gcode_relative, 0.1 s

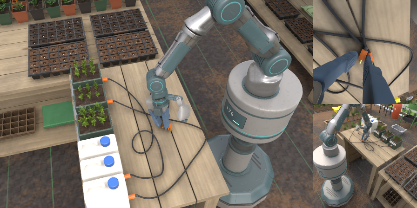R 511 -72 887, -8 21 -97, -56 80 22, 21. Base. Camera 967 598 1973, -34 -56 -76, -86 52 0

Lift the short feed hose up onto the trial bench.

G91 G1 X0.7 Y-1.6 Z-1.6 A0.9 B-1.2 C-0.9 S21.2
